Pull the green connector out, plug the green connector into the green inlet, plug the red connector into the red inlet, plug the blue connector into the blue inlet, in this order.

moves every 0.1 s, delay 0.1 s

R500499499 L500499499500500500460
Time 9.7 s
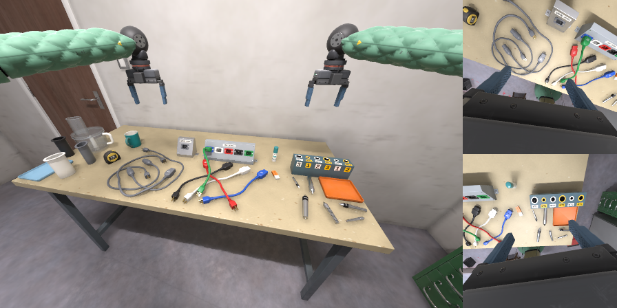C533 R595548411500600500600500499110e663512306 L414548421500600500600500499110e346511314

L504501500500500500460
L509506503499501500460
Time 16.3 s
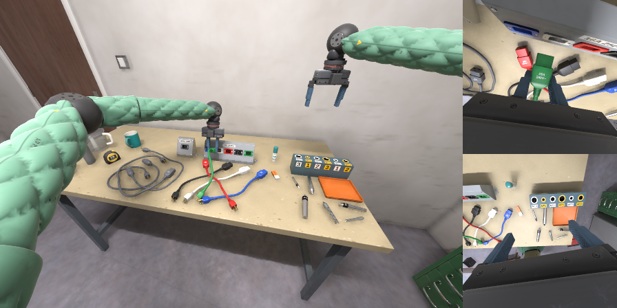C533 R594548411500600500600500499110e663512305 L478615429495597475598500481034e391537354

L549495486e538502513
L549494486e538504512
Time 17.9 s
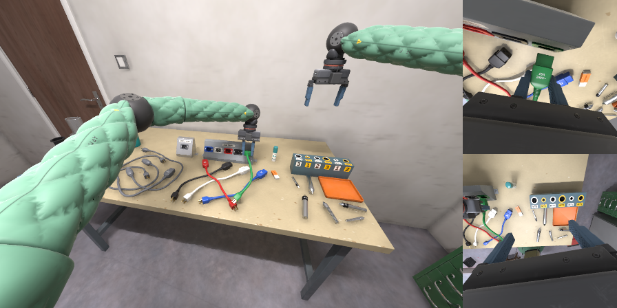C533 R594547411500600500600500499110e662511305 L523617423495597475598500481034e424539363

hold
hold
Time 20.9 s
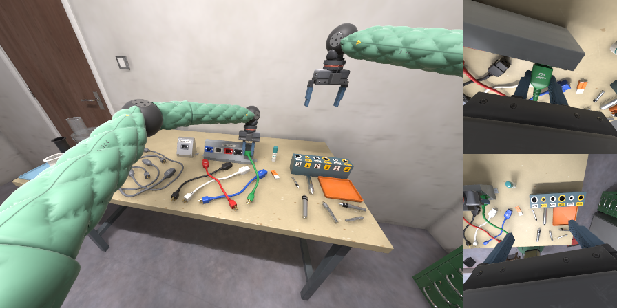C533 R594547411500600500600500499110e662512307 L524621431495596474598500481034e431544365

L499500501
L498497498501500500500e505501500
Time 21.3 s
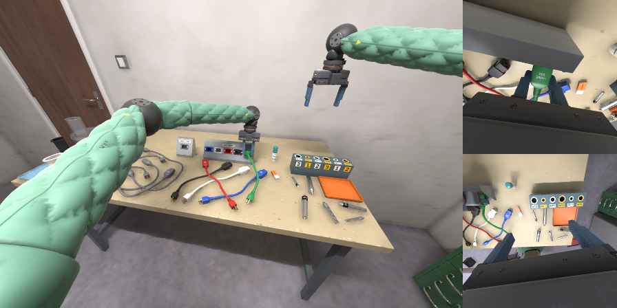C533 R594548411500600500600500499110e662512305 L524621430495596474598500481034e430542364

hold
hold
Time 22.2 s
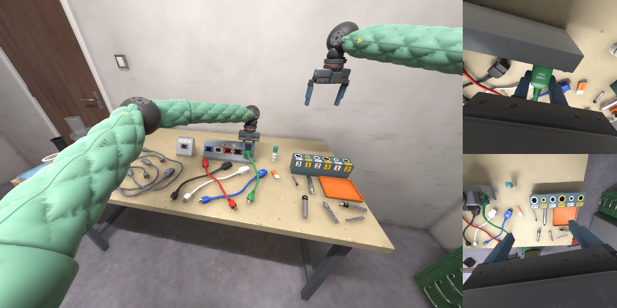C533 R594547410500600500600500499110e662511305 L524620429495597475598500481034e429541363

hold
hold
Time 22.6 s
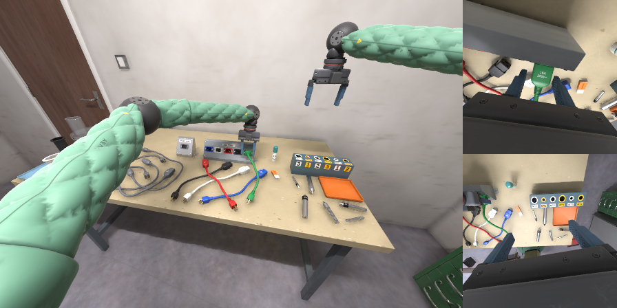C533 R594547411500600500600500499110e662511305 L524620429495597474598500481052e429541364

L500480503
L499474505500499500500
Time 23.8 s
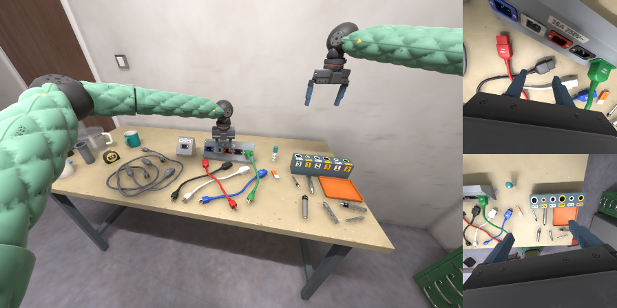C533 R594547411500600500600500499110e663512305 L486612422497600506600502507052e386525349

L455511489510491500500
L460516494510492501500
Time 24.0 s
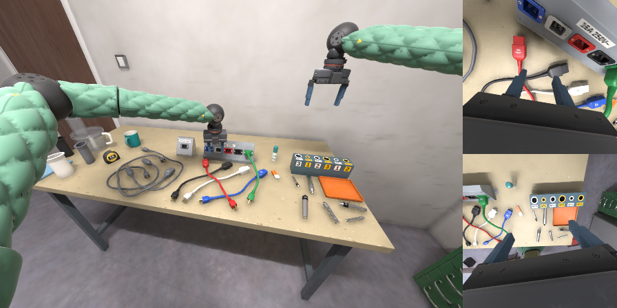C533 R594547411500600500600500499110e663512306 L476614420497599513599501514052e376525344

L471518499508494501500e485509494
L480519504507494500500e494509499
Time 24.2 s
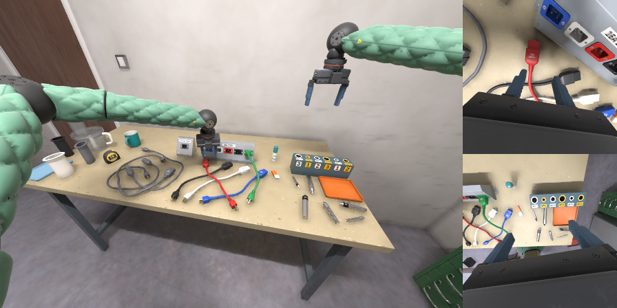C533 R594547411500600500600500499110e663512306 L470618420495598519598501519052e372526342

R500499499 L487517506505496500500
L491514505504497500500
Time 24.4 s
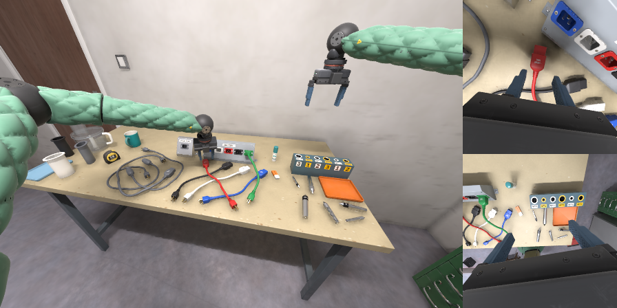C533 R594547411500600500600500499110e663512306 L467623422494597523598500522052e370527341

L495506502
R498497498 L498501500
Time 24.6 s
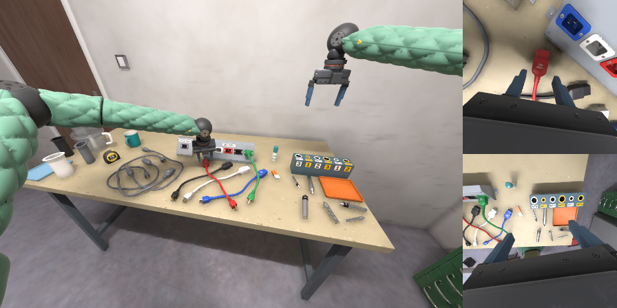C533 R594547411500600500600500499110e663512305 L466624422494597525597500524052e370528341

hold
L499499499
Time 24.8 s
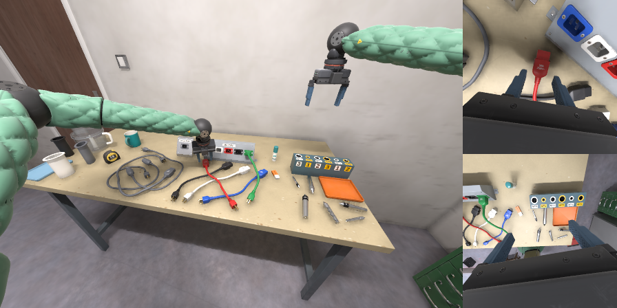C533 R594547411500600500600500499110e663512305 L466625422494597525597500523052e370528341

hold
L499505500
L499512502
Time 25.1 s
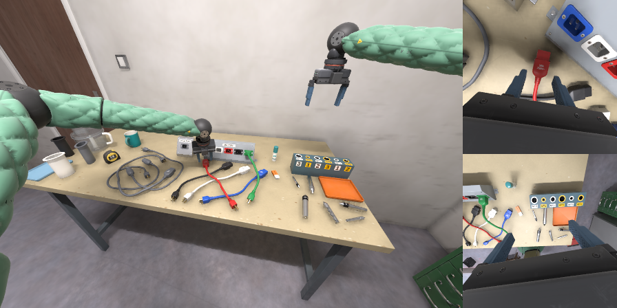C533 R594547411500600500600500499110e663512305 L465625422494597525597500523052e370528341

L498517503
L498519504
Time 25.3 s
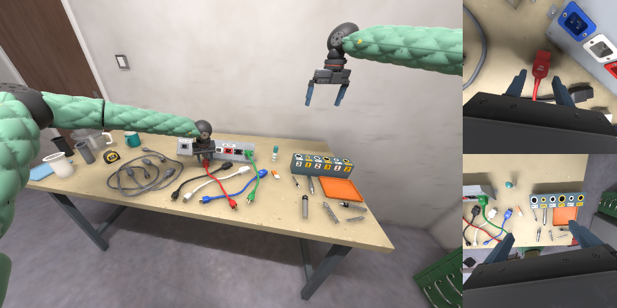C533 R594547411500600500600500499110e663512306 L465628423494597525597500523052e370531342

L498517503
L498512502
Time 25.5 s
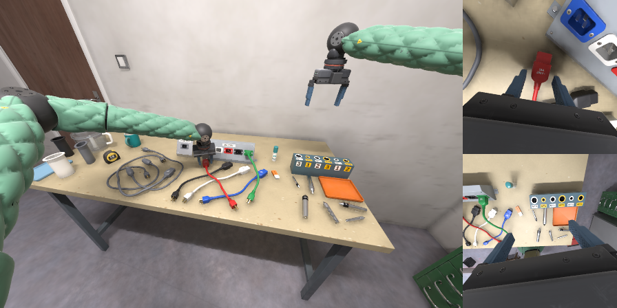C533 R594547411500600500600500499110e663512305 L465632424494597525597500523052e371532343

L499506500
hold
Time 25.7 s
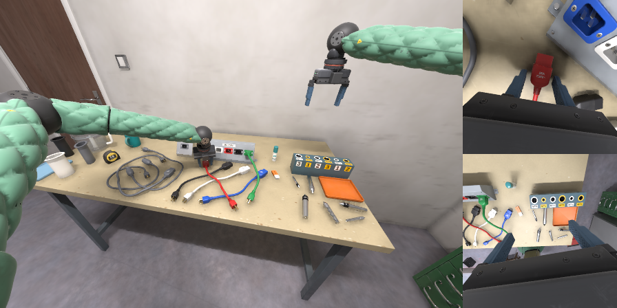C533 R594547411500600500600500499110e663512305 L465635425494597525597500523052e371534343

hold
hold
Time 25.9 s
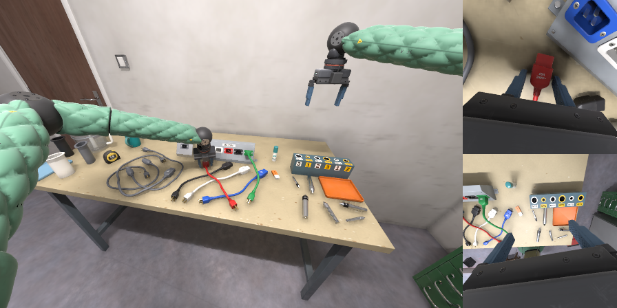C533 R594547411500600500600500499110e663512305 L465636425494597525597500523052e371534344

L499499499500500500460
L499499499500500500460
L499499499500500500460
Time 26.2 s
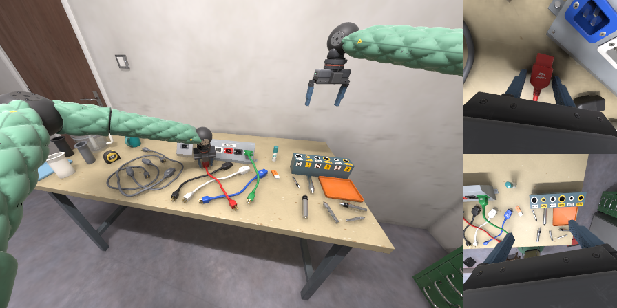C533 R594547411500600500600500499110e663512305 L465636425494597525597500523044e371534344

L499498499500500500460
L499498499500500500490
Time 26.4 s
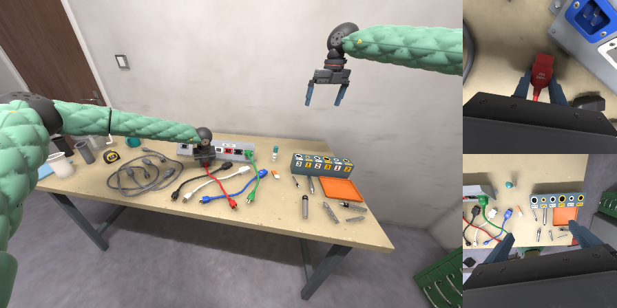C533 R594547411500600500600500499110e663512305 L465636425494597525597500523034e371534344

L499498499500500500490
L500498499501500500490
hold
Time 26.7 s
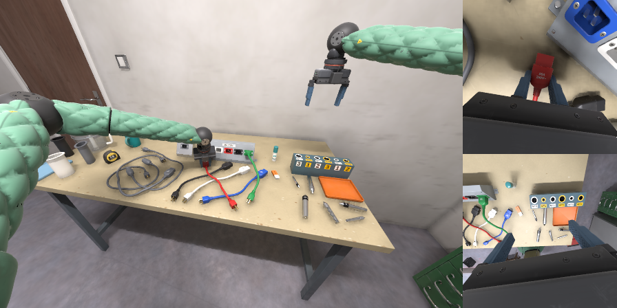C533 R594547411500600500600500499110e663512305 L465636425494597525597500523034e371534344

L499499499
hold
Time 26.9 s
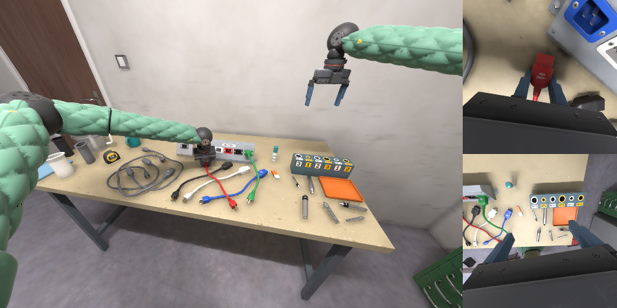C533 R594547411500600500600500499110e663512305 L465636425494597525597500523034e371534344

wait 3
L500492499498501500500e507499504
L502484499497502500500
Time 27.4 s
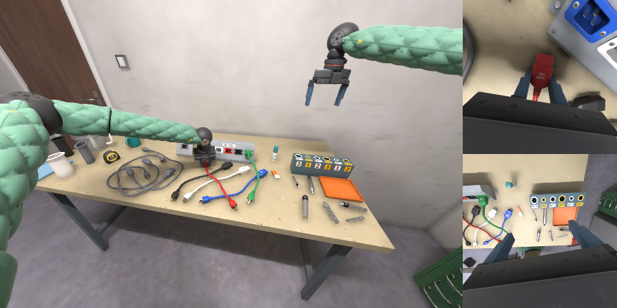C533 R594547411500600500600500499110e663512305 L465636425494597525597500523034e371534344

L504475498496504500500
L507470498494505500500
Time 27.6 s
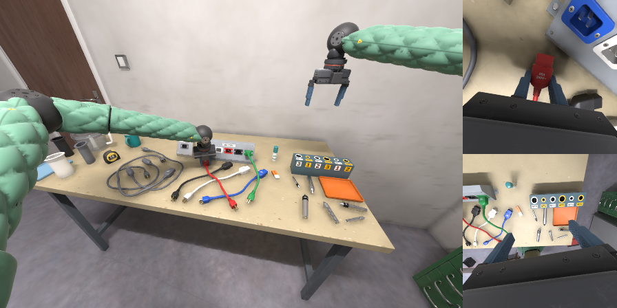C533 R594547411500600500600500499110e663512305 L466632425494597523598501521034e372531343

L512468498490507499500
L519470498488509499500
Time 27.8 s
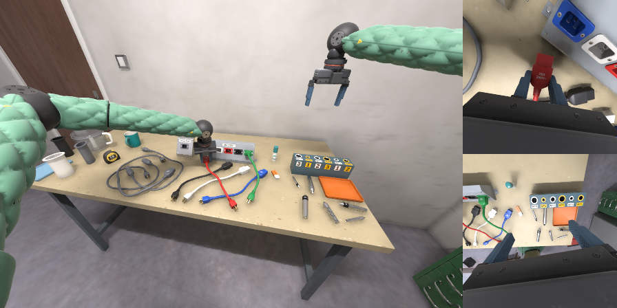C533 R594547411500600500600500499110e663512305 L468625424495598518599502517034e373529344

L525476498486511500500
L527485498486511500500
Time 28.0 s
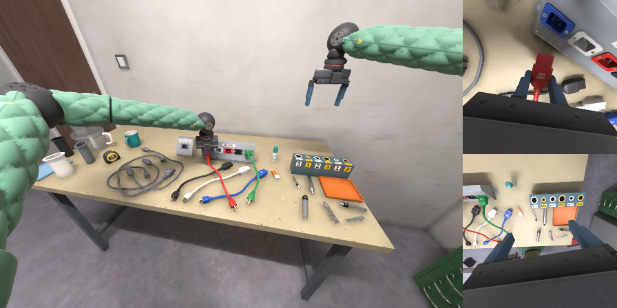C533 R594547411500600500600500499110e663512306 L471620424497599511599502511034e375529345

L528490499486510499500e535509519
L525491499488510499500e535509518
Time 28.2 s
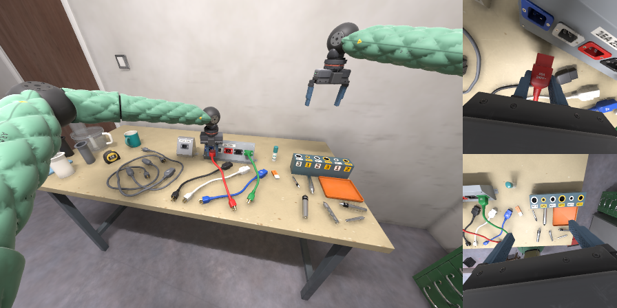C533 R594547411500600500600500499110e663512305 L479617424497600498600503501034e384530350

L523491498489509500500e535510517
L520492498490508500500
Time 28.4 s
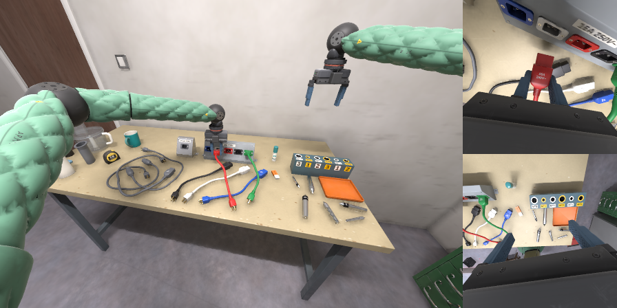C533 R594547411500600500600500499110e663512305 L483616424497600491600502495034e387530351

L518494500491507500500
L515497502492506500500
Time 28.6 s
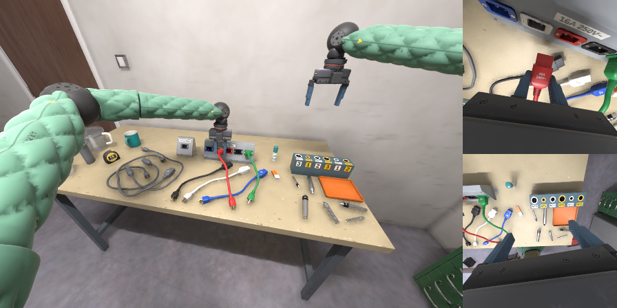C533 R594547411500600500600500499110e663512305 L488614424496599484599502489034e393531354

L512500505494504500500
L509504508496503500500
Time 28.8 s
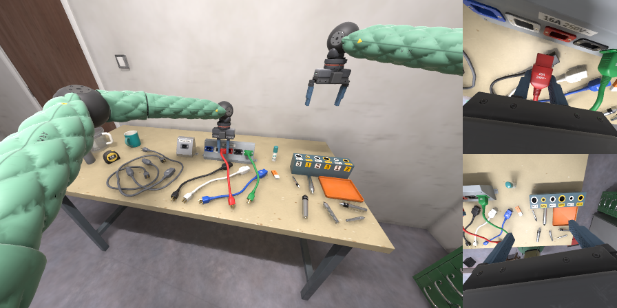C533 R594547411500600500600500499110e663512305 L492614425495597477599501483034e400534357

L505505508
L501504507
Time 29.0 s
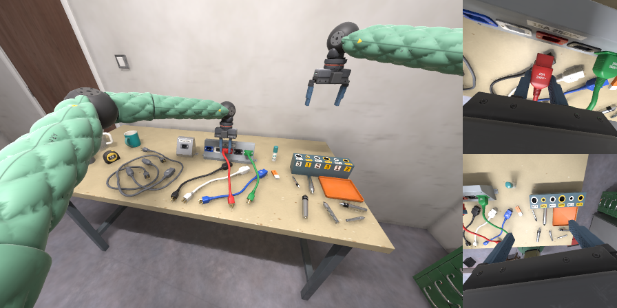C533 R594547411500600500600500499110e663512305 L493615426495597475598500482034e402535357

L499501504
L500500501
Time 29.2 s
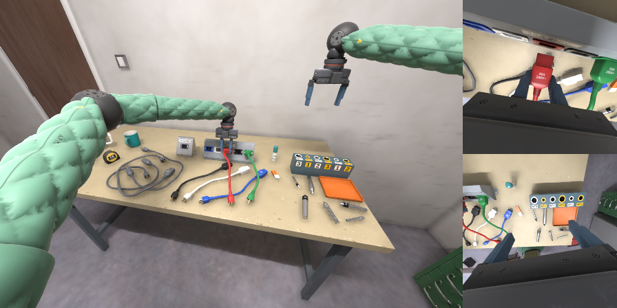C533 R594547410500600500600500499110e663511305 L494616428495597475598500481034e404536358

hold
hold
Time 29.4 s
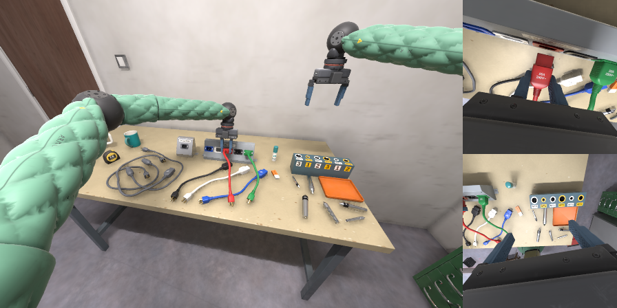C533 R594547410500600500600500499110e663512305 L494616429495597475598500481034e404536358

hold
hold
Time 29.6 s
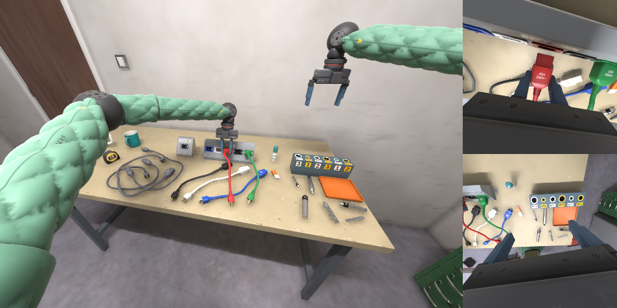C533 R594547410500600500600500499110e663512305 L494617429495597475598500481034e404536358

L499499501499500499500
L499500503498500499500
L499501504
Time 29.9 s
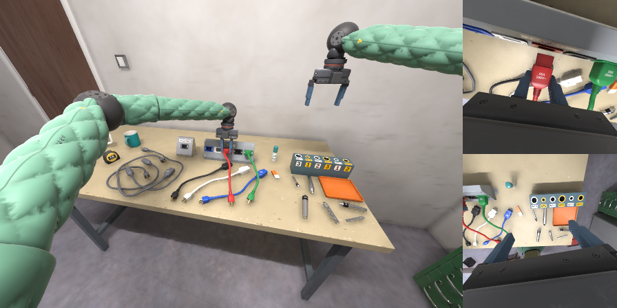C533 R594547410500600500600500499110e663512305 L494617430496597475598500481034e405537359

L500501503
L500500504
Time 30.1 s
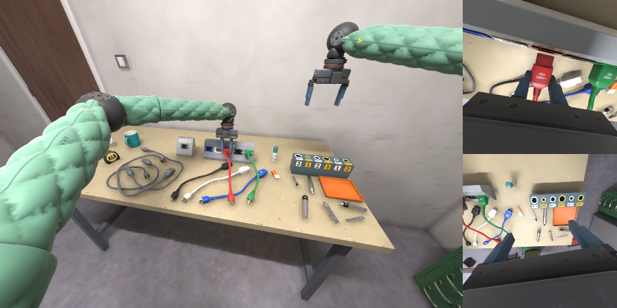C533 R594547410500600500600500499110e663512305 L494617431496596474598499481034e406538359

L500500504
hold
